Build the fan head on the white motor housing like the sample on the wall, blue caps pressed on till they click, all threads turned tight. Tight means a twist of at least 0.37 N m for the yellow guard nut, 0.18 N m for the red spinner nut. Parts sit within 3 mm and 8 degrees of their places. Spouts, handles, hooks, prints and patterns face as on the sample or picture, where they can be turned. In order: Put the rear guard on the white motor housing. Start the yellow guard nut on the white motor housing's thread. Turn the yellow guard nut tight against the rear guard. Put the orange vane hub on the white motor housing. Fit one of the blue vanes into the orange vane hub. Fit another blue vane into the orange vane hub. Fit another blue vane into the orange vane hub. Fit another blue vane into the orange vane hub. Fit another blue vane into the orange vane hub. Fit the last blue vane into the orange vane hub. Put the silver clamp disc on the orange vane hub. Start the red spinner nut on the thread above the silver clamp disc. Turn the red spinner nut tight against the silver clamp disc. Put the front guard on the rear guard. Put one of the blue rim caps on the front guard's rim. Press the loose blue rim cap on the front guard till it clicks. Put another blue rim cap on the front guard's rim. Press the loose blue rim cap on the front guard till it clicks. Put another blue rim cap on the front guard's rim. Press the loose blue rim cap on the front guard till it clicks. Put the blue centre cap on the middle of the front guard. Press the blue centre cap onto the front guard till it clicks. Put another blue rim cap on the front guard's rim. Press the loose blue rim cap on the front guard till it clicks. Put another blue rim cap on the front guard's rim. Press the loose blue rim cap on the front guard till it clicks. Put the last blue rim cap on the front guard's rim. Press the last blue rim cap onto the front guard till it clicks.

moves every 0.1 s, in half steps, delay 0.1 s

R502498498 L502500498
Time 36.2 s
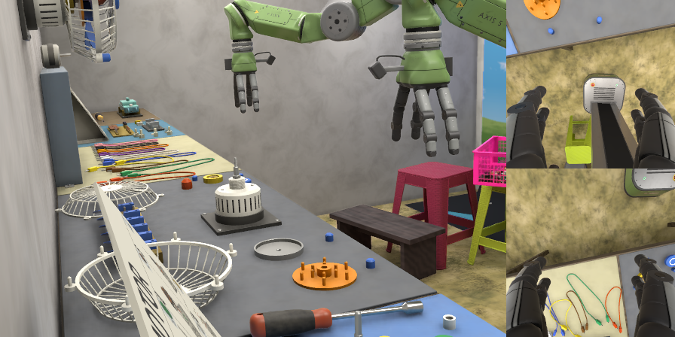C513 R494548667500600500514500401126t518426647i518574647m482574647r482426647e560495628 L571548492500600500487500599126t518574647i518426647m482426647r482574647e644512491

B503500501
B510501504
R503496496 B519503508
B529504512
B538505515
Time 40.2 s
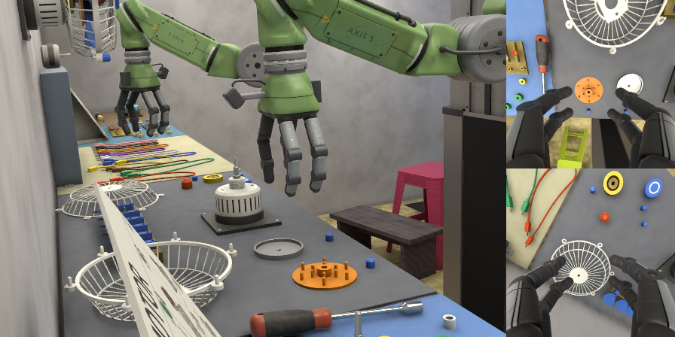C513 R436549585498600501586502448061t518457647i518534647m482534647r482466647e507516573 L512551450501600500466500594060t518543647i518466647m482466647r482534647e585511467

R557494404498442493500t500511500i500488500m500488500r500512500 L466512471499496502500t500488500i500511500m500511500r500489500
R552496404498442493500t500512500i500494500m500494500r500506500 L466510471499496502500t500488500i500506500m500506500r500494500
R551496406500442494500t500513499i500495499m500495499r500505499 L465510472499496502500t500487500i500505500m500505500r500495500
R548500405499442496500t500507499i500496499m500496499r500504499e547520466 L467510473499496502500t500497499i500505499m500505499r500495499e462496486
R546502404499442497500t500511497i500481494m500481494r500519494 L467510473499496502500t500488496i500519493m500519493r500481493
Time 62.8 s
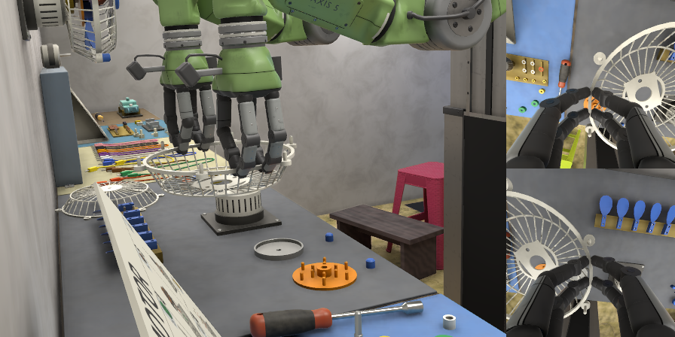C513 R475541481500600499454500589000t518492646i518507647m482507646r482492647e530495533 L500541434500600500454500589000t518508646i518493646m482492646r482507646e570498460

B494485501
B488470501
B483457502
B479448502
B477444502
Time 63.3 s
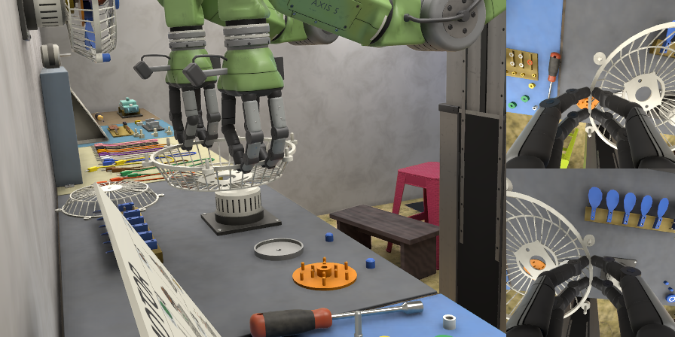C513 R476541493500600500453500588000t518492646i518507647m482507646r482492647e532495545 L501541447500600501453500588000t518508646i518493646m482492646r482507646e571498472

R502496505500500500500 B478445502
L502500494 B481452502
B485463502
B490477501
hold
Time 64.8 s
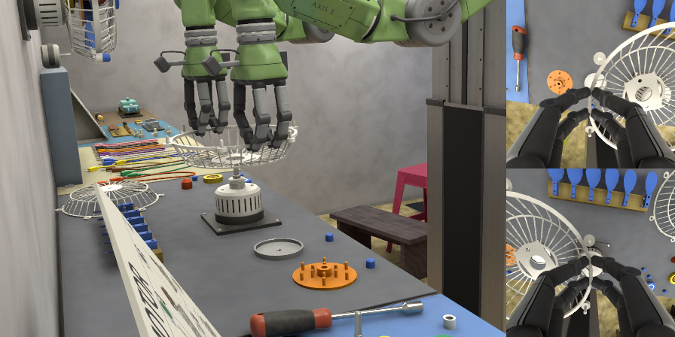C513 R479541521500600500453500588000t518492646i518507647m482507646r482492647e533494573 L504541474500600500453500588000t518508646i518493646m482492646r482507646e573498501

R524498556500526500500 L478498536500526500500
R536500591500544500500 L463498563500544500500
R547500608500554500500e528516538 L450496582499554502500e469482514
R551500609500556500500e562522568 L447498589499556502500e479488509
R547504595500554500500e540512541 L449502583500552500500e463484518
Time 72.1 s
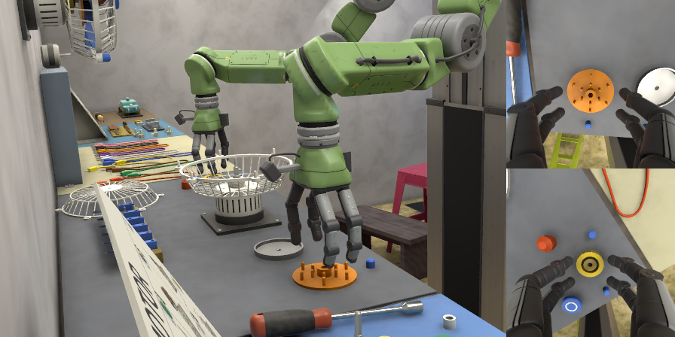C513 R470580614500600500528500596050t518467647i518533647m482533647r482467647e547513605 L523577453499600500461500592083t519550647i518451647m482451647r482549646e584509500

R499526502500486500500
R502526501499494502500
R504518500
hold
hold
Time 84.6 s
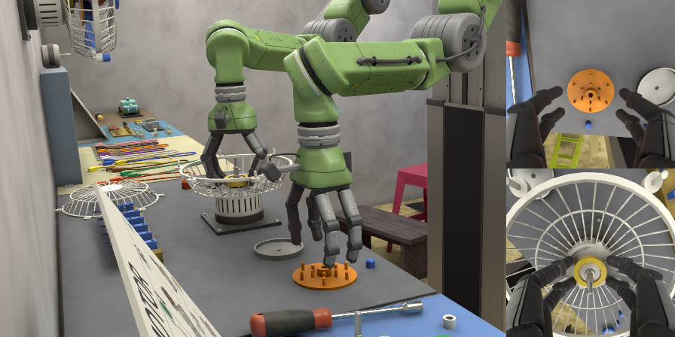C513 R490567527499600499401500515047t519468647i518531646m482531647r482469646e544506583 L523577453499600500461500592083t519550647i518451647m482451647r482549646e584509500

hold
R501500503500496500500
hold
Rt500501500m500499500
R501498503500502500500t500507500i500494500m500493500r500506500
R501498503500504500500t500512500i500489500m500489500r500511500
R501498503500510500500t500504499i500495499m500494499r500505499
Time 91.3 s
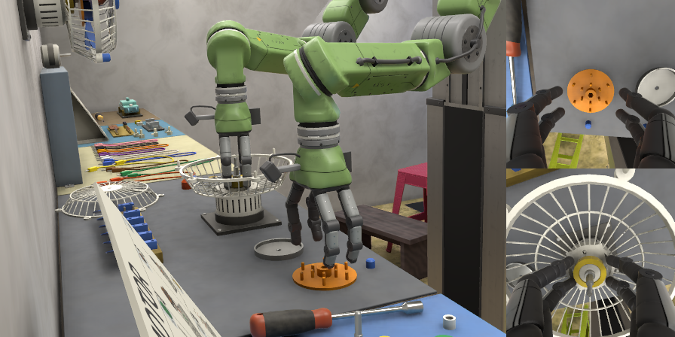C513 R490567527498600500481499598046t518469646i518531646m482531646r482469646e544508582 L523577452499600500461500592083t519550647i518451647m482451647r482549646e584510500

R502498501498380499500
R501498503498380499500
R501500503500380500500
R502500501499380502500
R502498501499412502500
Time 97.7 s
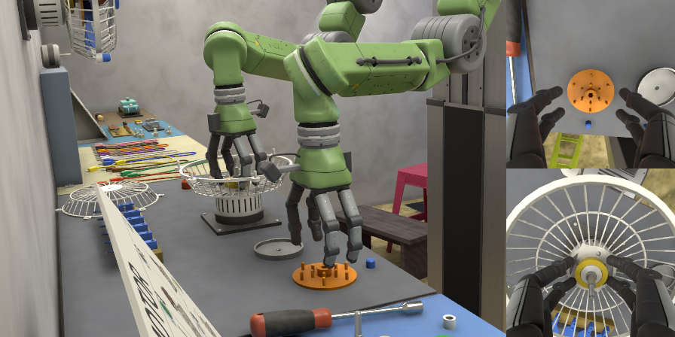C513 R490568527502600501574499433047t518469647i518531647m482532646r482469646e543513582 L523577452499600500461500592083t519550647i518451647m482451647r482549646e584510500

R501498503500380500500
R501498503500380500500
R501500503500378500500
R499500502497378501500
R499500502498380499500
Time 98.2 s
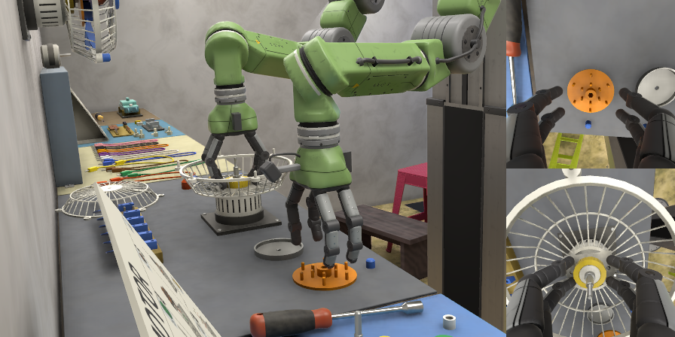C513 R490568527500600502594499533047t518469647i518531647m482532646r482469646e543511582 L523577452499600500461500592083t519550647i518451647m482451647r482549646e584510501

R501498503500380500500
R501498503500380500500
R501500503499380502500
R499498502499378502500
R500498500500378500500
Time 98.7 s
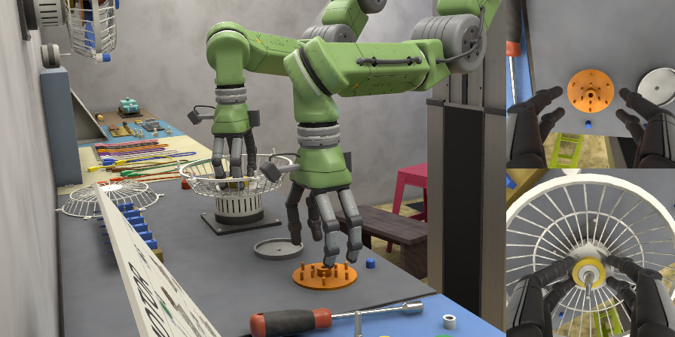C513 R490568527499600501517499599047t518469647i518531647m482532646r482469646e544509582 L523577452499600500461500592083t519550647i518451647m482451647r482549646e584510500

R500498500500380500500
R502500501500378500500
R501500503500378500500
R502498501500380500500
R502498501498380499500
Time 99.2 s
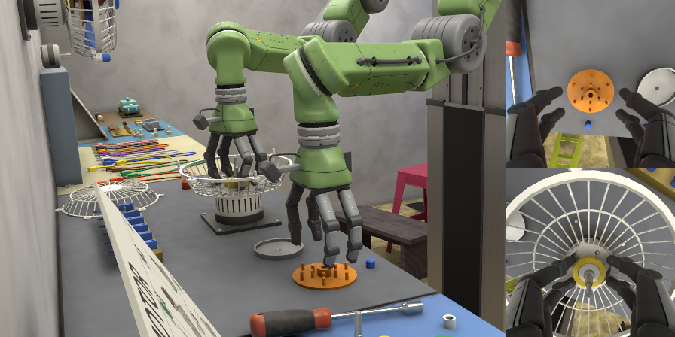C513 R489568527499600500421499562047t518469647i518531647m482532646r482469646e544507583 L523577452499600500461500592083t519550647i518451647m482451647r482549646e584510500

R504500501498386499500
R501498503500426500500
R501498503500470500500
hold
hold
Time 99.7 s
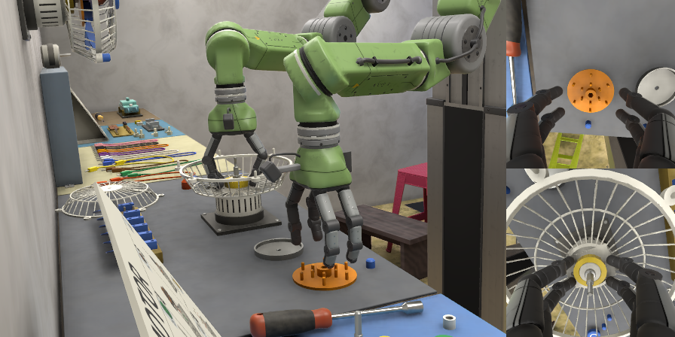C513 R490568527500600499400500501047t518469647i518531647m482532646r482469646e544505583 L523577453499600500461500592083t519550647i518451647m482451647r482549646e584510500

R502500501500504500500t500503500i500497500m500497500r500502500
R501498498500506500500t500509500i500491500m500492500r500508500
R501498498500512500500t500512500i500488500m500488500r500512500
R502498501500522500500t500511500i500488500m500488500r500512500
R501500503499558502500t500505498i500493498m500494498r500506498
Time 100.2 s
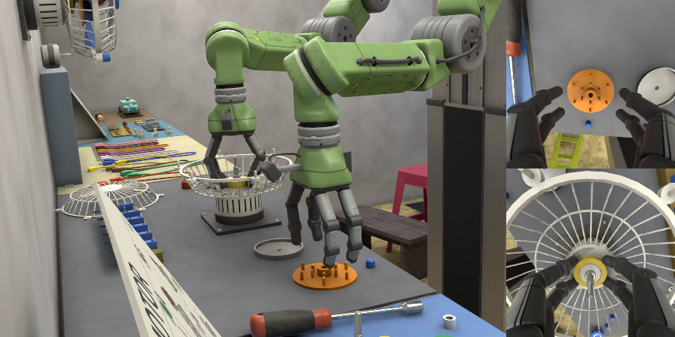C513 R490568526500600499400500508033t518475647i518524647m482525647r482475647e544505582 L523577452499600500461500592083t519550647i518451647m482451647r482549646e584510500

R499500502499594502500t500516493i500477490m500477490r500522491
R499500504500614500500t500527486i500463480m500463480r500536481
R499498504500618500500t500529486i500461478m500460479r500539479
R500498504500618500500i500462479m500462480
R501496503499620502500m500463481
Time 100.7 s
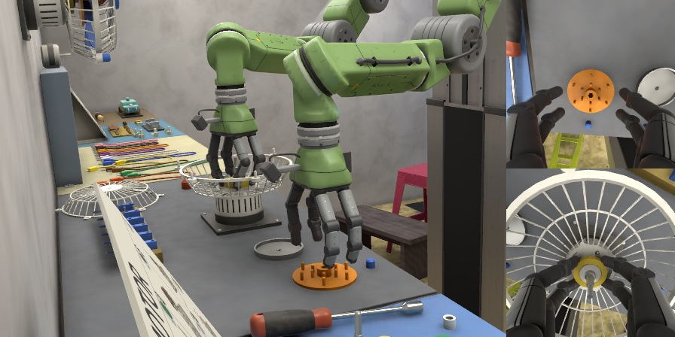C513 R490568527499600500440500580028t519478646i518522646m482522645r482477645e544507583 L523577452499600500461500592083t519550647i518451647m482451647r482549646e584510500

R501496503499620502500
R500496504500618500500
R500496504500618500500
R501496503500620500500
R501496503502620501500
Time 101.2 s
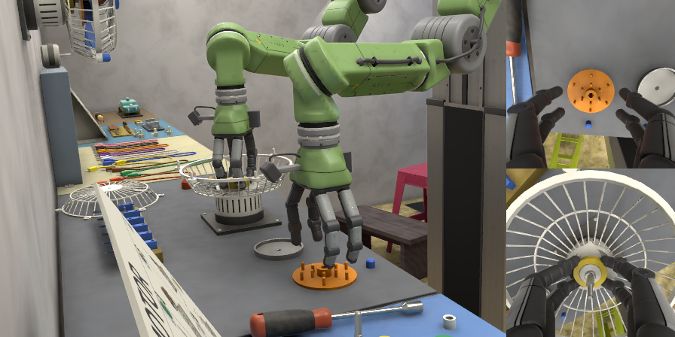C513 R490568527499600501540500592028t519478646i518522646m482522645r482477645e544509582 L523577452499600500461500592083t519550647i518451647m482451647r482549646e584510501

R500496504500618500500
R503496503500618500500
R503496503500614500500
R503496503500594500500
R503496503500572500500
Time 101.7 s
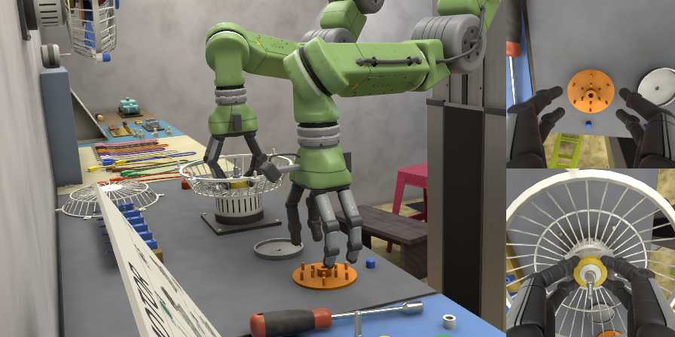C513 R490568527500600501599500515028t519478646i518522646m482522645r482477645e544511582 L523577452500600500461500592083t519550647i518451647m482451647r482549646e584510501

R503496503500560500500
R503496503500558500500
R503496503501556498500
R503496503501556498500
R503496503500558500500
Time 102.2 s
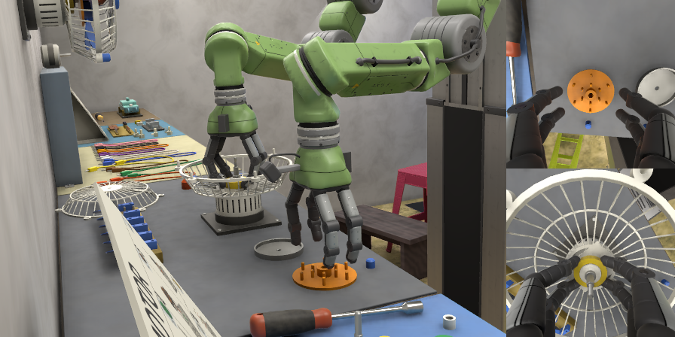C513 R490568527501600501593499463028t519478646i518522646m482522645r482477645e543512582 L523577452499600500461500592083t519550647i518451647m482451647r482549646e584510501

R503496503500558500500
R503496503500556500500
R503496503500558500500
R503496503500558500500
R503496503500558500500
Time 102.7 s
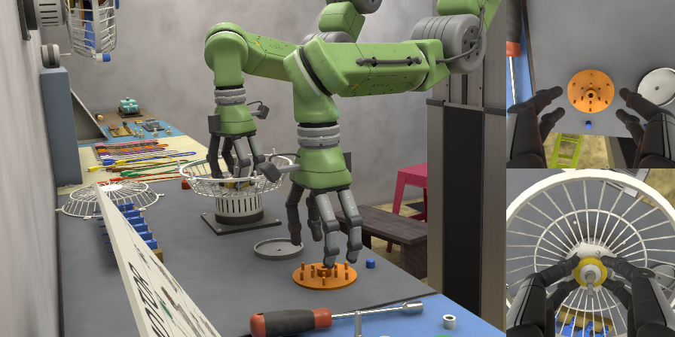C513 R490568527501600500563500422028t519478646i518522646m482522645r482477645e543513582 L523577452499600500461500592083t519550647i518451647m482451647r482549646e584510501

R503496503500556500500
R503496503498558499500
R501496503498558499500i501462480m501463481r501537481
R502496501501558498500i501462480m501463481r501537481
R502496501501558498500i501462480m501463481r501537481
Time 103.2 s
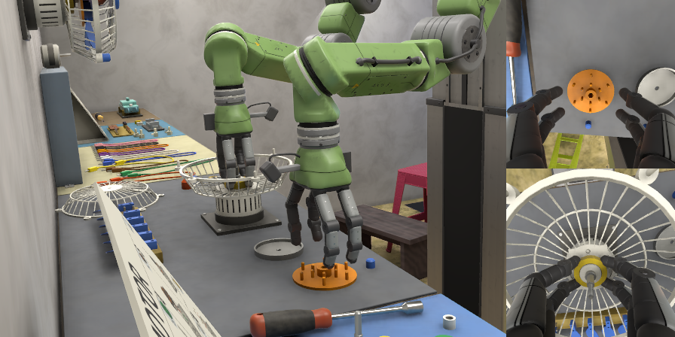C513 R490568527501600500518499402028t519478646i518522646m482522645r482477645e543514582 L523577452499600500461500592083t519550647i518451647m482451647r482549646e584510501

R502496501500556500500i501462480m501463481r501537481
R502496501500558500500i501462480m501463481r501537481
R502496501500558500500i501462480m501463481r501537481
R501496503498558499500i501462480m501463481r501537481
R502496501498556499500i501462480m501463481r501537481
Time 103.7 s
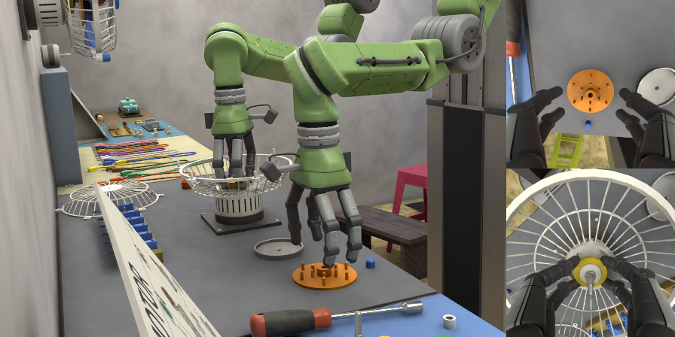C513 R490568527501600499469500405028t519478646i518522646m482522645r482477645e543514582 L523577453500600500461500592083t519550647i518451647m482451647r482549646e584510501

R502496501500558500500i502462480m502463481r502537481
R502496501500558500500i502462479m502463481r502537481
R502496501498558499500i502462479m502463480r502537480
R501496503498558499500i502462480m502463481r502537481
R502496501500558500500i502462479m502463480r502537481
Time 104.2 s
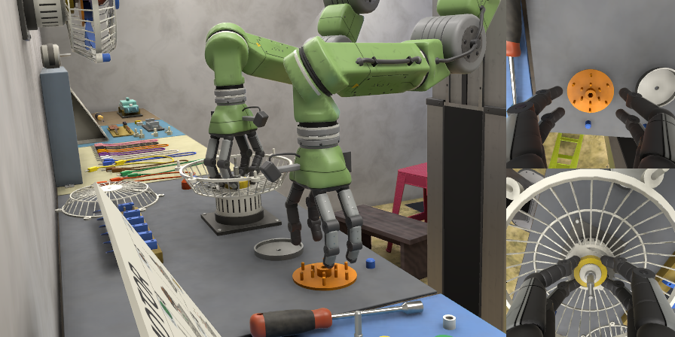C513 R490568527500600499427499431028t519478646i518522646m482522645r482477645e544515582 L523577453499600500461500592083t519550647i518451647m482451647r482549646e584510501

R502496501500558500500i502462479m502463480r502537481
R501496503498558499500i502462480m502463481r502537481
R499496502498556499500i502462480m502463481r502537481
R499496502500536500500i502462479m502463481r502537481
Ri502462479m502463481r502537481
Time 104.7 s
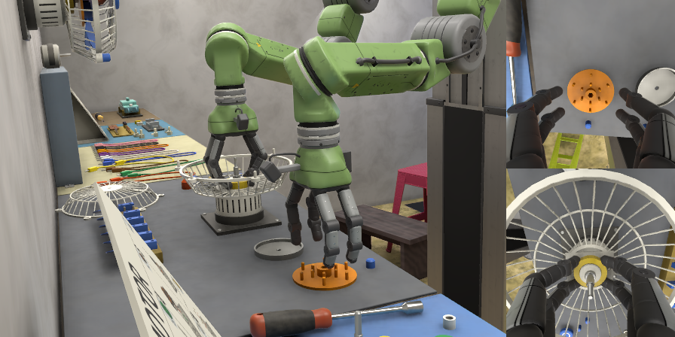C513 R490568527500600499404500473028t519478646i518522646m482522645r482477645e544516582 L523577452499600500461500592083t519550647i518451647m482451647r482549646e584510501

R501496503498504499500i502462480m502463481r502537481
Ri502462480m502463481r502537481
Ri502462479m502463480r502537481
Rt499520491i502470486m502471487r502529487
R502496501500500500500t500507498i501489497m501489497r501511497
R502496501500496500500t500499500i500500501m500501500r500500501
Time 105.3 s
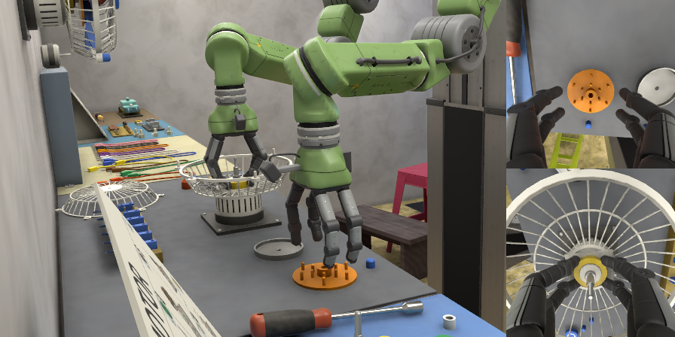C513 R490568527500600499403500475028t519478646i518522646m482522645r482477645e544516582 L523577452499600500461500592083t519550647i518451647m482451647r482549646e584510501

R501496503498490499500t500499500i500501500m500501500r500499500
R501498503498478499500t500499500i500502500m500501500r500499500
R502498501500442500500t500499499i500502499m500501499r500499499
R502498501500406500500t500495500i500506500m500505500r500496500
R501498503500384500500t499494500i500506500m500507500r500495500
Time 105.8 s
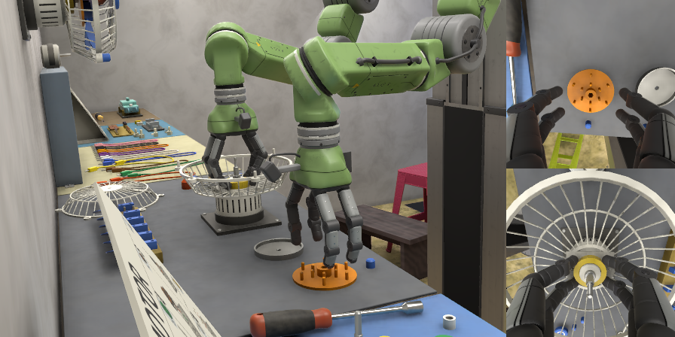C513 R490568526500600499410500456034t519475646i518525646m482525646r482473646e543515582 L523577452499600500461500592083t519550647i518451647m482451647r482549646e584510501

R501500503500380500500r500494501
R503500503500378500500m500503500r500497500
R504498501500380500500r500499500
R503498503500380500500r500501500
R503500503500380500500m500500501
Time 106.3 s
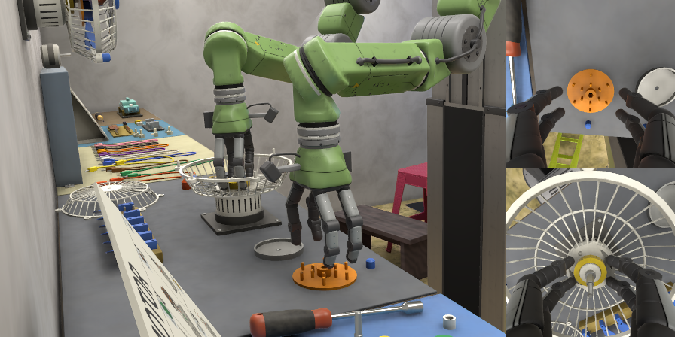C513 R490568526501600499492499400046t519469646i518531646m482531646r482468646e543514582 L523577453499600500461500592083t519550647i518451647m482451647r482549646e584510500

R501500503500378500500
R501498503500380500500
R503498503500380500500
R503500503500378500500
R501500503500380500500
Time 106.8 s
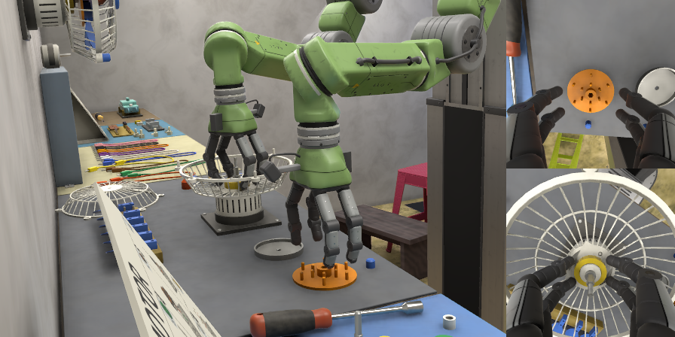C513 R490568527501600501583500445046t519469646i518531646m482531647r482469646e543513581 L523577452499600500461500592083t519550647i518451647m482451647r482549646e584510501

R501500503500380500500
R500500504500380500500
R500500504499388502500
R501500503499426502500
hold
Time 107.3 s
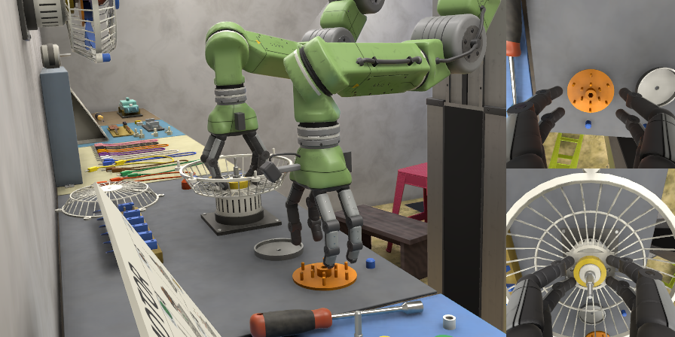C513 R490568527500600501590500544046t519469646i518531646m482531647r482469646e544511582 L523577452499600500461500592083t519550647i518451647m482451647r482549646e584510500

Rm500501500
R501498503500500500500
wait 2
R499500502500502500500t500502500i500498500m500497500r500502500
R499498502500506500500t500507500i500492500m500492500r500508500
R501498503500512500500t500511500i500489500m500488500r500511500
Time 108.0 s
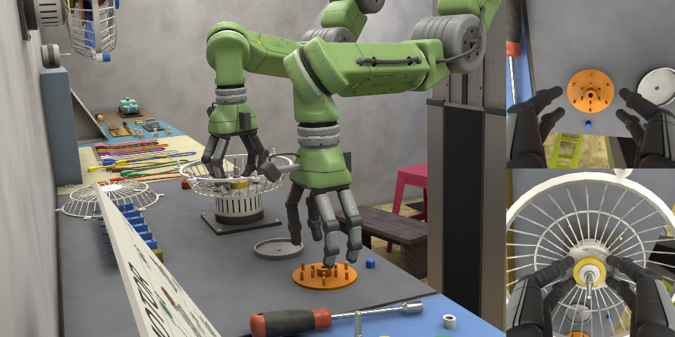C513 R490568527500600501583500556045t519469646i518531646m482531646r482469646e544511582 L523577452499600500461500592083t519550647i518451647m482451647r482549646e584510500

R501498503500518500500t500511500i500489500m500488500r500511500
R501500503500532500500t500502499i500495498m500494498r500506498
R501500503500548500500t500511495i500482493m500480492r500520492
R503500503500556500500t500522490i500468484m500465483r500534484
R501500503500556500500t500523490i500468484m500464482r500536483
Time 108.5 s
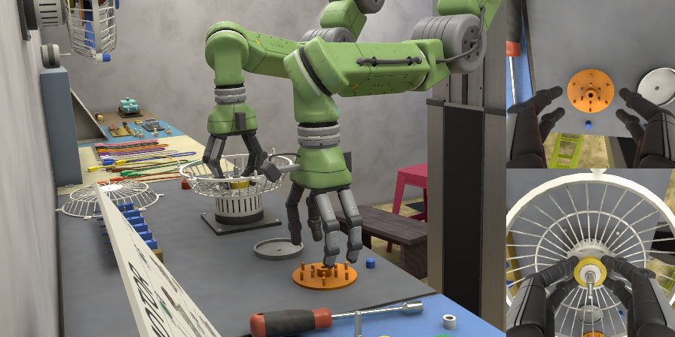C513 R490568527500600501594499535030t519476646i518522646m482524647r482474646e543511582 L523577452499600500461500592083t519550647i518451647m482451647r482549646e584510501

R501498503500556500500t499519493i500473488m500469486r500532486
R501498503500556500500t499516494i500476490m500471488r500529488
R502498501500556500500
R502498501500556500500
R502498501500556500500
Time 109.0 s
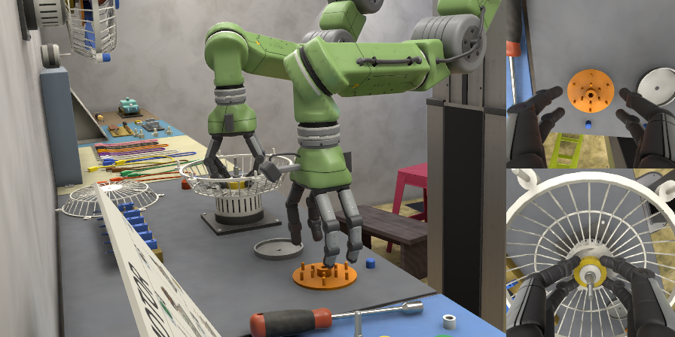C513 R490568527501600501599499486026t519478645i518521645m482523646r482475646e543512582 L523577452499600500461500592083t519550647i518451647m482451647r482549646e584510501

R501498503500556500500
R501498503502556501500
R499498502502556501500
R499498502500556500500t499519492i500472487m500467484r500533485
R499498502500556500500t499522490i500468484m500463481r500537482
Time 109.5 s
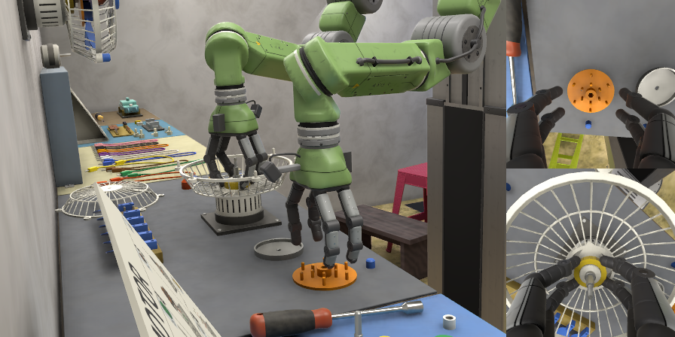C513 R490568527501600501581500441026t519478645i518521645m482523646r482475646e543513582 L523577452499600500461500592083t519550647i518451647m482451647r482549646e584510501

R499498502500556500500t499524488i500465481m500460478r500540479
R499498502500556500500
R499498502500556500500t499524489m500461479r500539480
R499496502500558500500
R499496502500558500500
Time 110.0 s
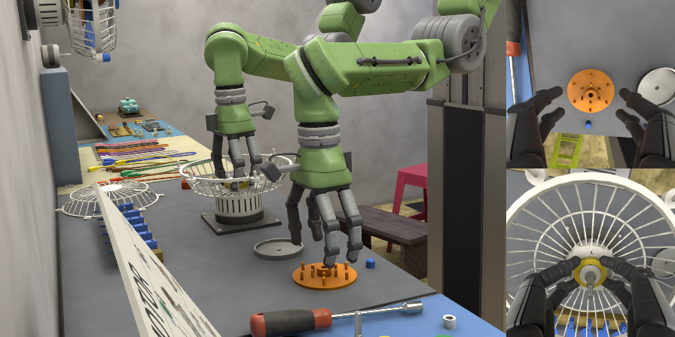C513 R490568527501600500544499410025t519479645i518520645m482523646r482476645e543514582 L523577452499600500461500592083t519550647i518451647m482451647r482549646e584510500

R499496502500558500500
R497496501500546500500
R501498503500488500500i500466482m500459478
hold
Rm500461479
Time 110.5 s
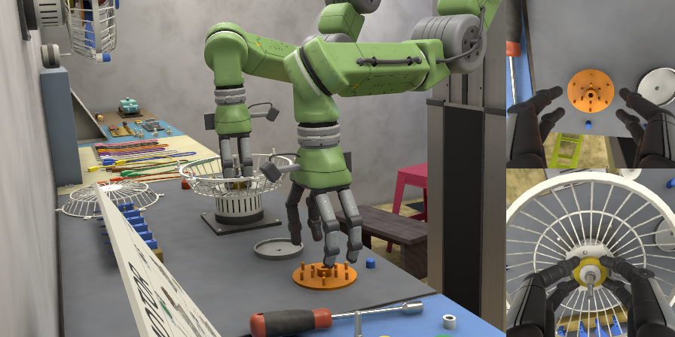C513 R490568526501600499518499402026t519479645i518521645m482523646r482476645e543514582 L523577452499600500461500592083t519550647i518451647m482451647r482549646e584510500

hold
hold
R501498503500508500500t499520491i501469484m501464482r501535483
R501498503500516500500t499523489i501465481m501461479r501539480
R501498503500516500500
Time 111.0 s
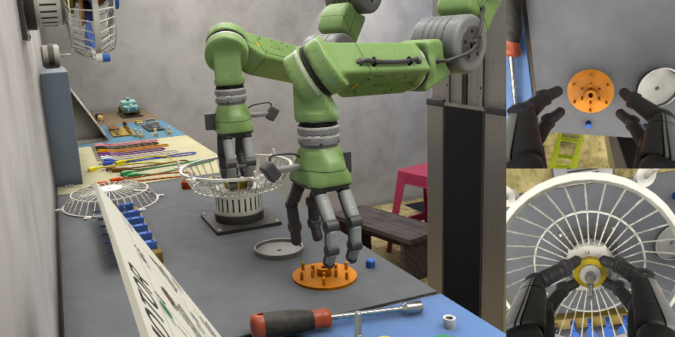C513 R490568527501600500522499402025t519480645i518520645m482523646r482476645e543514582 L523577452499600500461500592083t519550647i518451647m482451647r482549646e584510501

R501498503500512500500i501465482m501461479r501539480
Rm501460478
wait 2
Rt499512496i500481493m500478492r500521493
Rt499500500i500499500m500499500r500501500
Rt500499500i500501500m500501500r500499500
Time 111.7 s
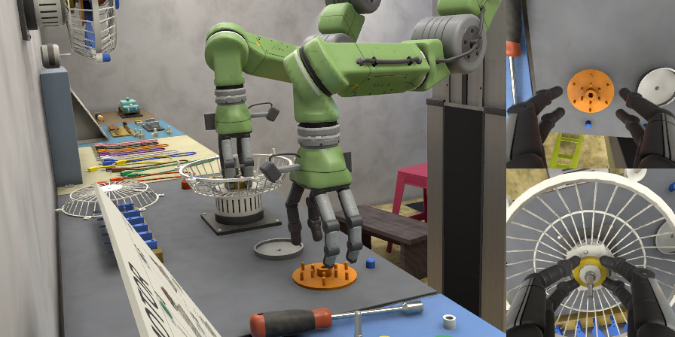C513 R490568526501600500515500401027t519478645i518521645m482523646r482476646e543514582 L523577452499600500461500592083t519550647i518451647m482451647r482549646e584510501

Rt500499500i500501500m500501500r500499500
Rt500499500i500501500m500501500r500499500
Rt500498500i500502500m500501500r500498500
Rt500494500i500507500m500505500r500495500
Rt500493500i500509500m500506500r500493500
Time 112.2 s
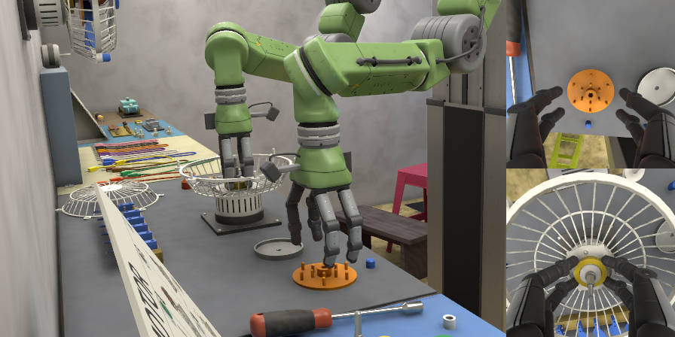C513 R490568527501600500514500401033t519475645i518524646m482527646r482473646e543514582 L523577452499600500461500592083t519550647i518451647m482451647r482549646e584510501

R503500503500502500500t499495501i500509501m500506500r500493501
Ri500504501m500505501r500496501
Ri500501501r500498501
hold
Ri500499500
hold
Rm500501500
L501508503
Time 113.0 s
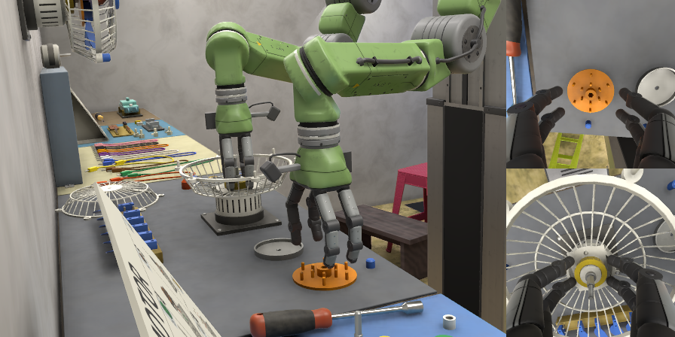C513 R491568527501600500513499401047t518469646i518532647m482533647r482469646e544514582 L523577452499600500461500592083t519550647i518451647m482451647r482549646e584510500

L501528503
Rm500500501 L501540503
L501540503
L501526503
Rr500498501 L502512501
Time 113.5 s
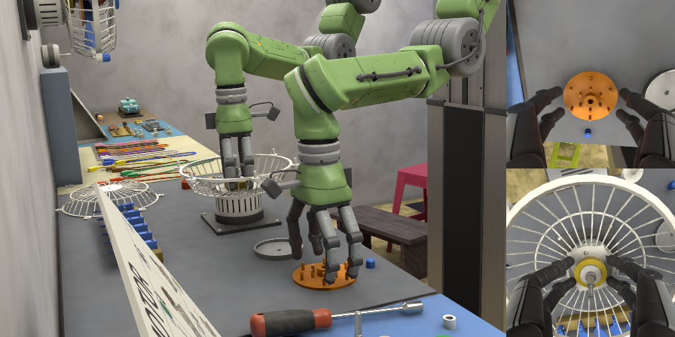C513 R491568527501600500513499401047t518469646i518532647m482532647r482469647e544514582 L523584453500600500461500592083t519550647i518451647m482451647r482549646e583511500

Rm500499500
L501498503
hold
Rr500498500 Lt500494500i500505500m500505500r500494500
Lt500488500i500510500m500510500r500488500
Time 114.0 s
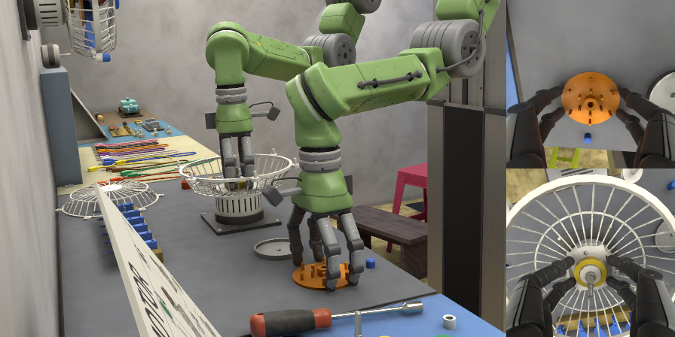C513 R491568527501600500513499401047t518469646i518532647m482532647r482469647e544514582 L523585453499600500461500592083t519550647i518451647m482451647r482549646e584511500

Li500511500m500511500
Rm500499499 Lt500501500i500503500m500502500r500497500
Lt500497499i500509499m500509499r500490499
Lt500491499i500516498m500516498r500483498
Lt500489499i500518498m500518498r500481498
Li500517498
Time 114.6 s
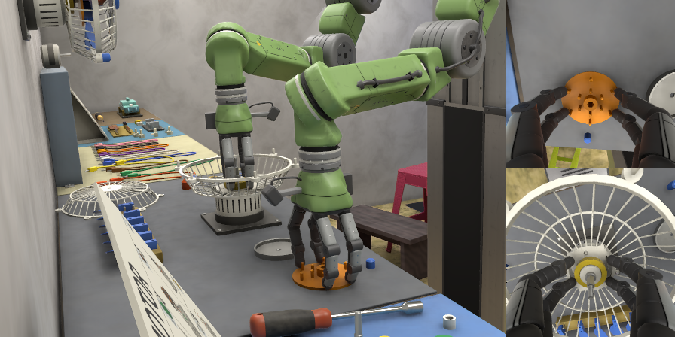C513 R491568527501600500513500401047t518469646i518532647m482531646r482469646e544514582 L523585453500600500461500592067t519541646i518457647m482458647r482543647e584511500

hold
Ri500499500
Rm500501501
R499494502r500497501 L501490503
R499480502 L501472503
R501460503r500498500 L498448506500502500500
R501442503r500501500 L494428515
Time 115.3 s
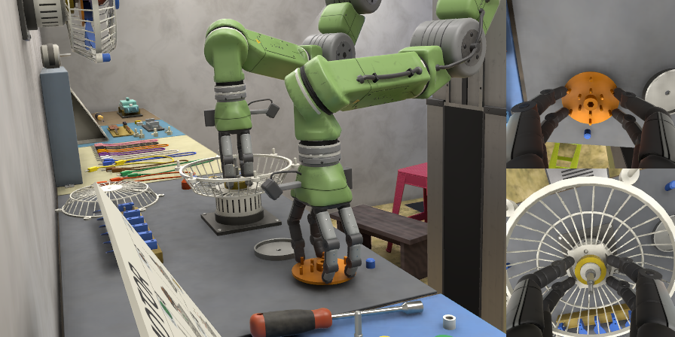C513 R490566527501600500513500401046t518469646i518531647m482532647r482467647e543514582 L523582453499600500461500592067t518540646i518458647m482458647r482543647e584511500

R500432504498496499500r500502499 L487420534500508500500
R496432511500492500500 L479424556500512500500
R488446525500480500500 L471428572501516498500
R479468545500464500500 L466430579501518498500
R468486563500448500500 L464430578501518498500
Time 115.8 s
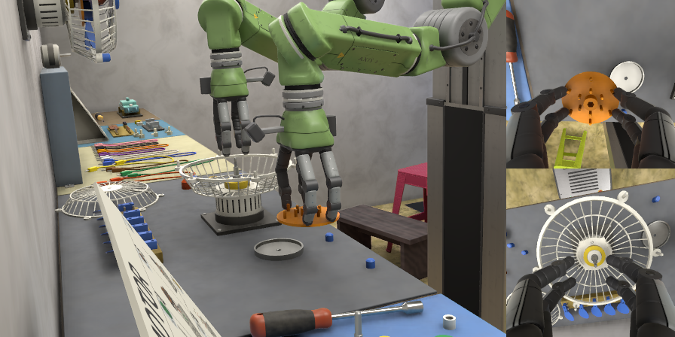C513 R489551530501600499523499403046t518469646i518531647m482532647r482468646e542510581 L518563465500600500470500595067t518540646i518458647m482458647r482543647e585507503

R461496575500436500500 L465430581500518500500
R459500581500432500500 L464440583502518501500
R458500583502430501500 L462458590503520499500
R459500581501428503500 L460478594503522499500
R459500581499428502500 L457490597500522500500
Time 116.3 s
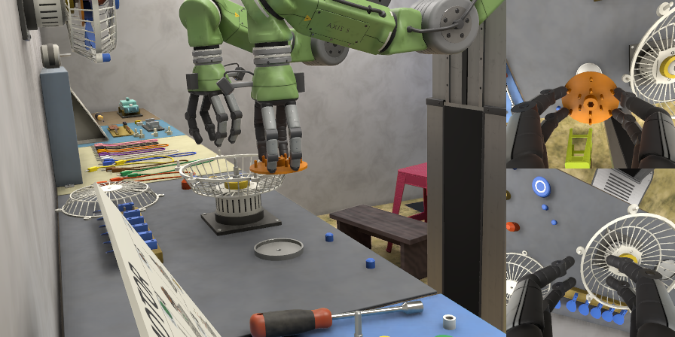C513 R478550549501600499572499430046t518469646i518531647m482532647r482469646e541508588 L508549486500600499487501599067t518540646i518458647m482458647r482543647e582502505

R459500581499430502500 L458498600502522501500
R459500581502430501500 L455498601502522501500
R459500581501430503500 L458500600502522501500
R459500581501430503500 L458498600502522501500
R463500576501434503500 L461500592502522501500
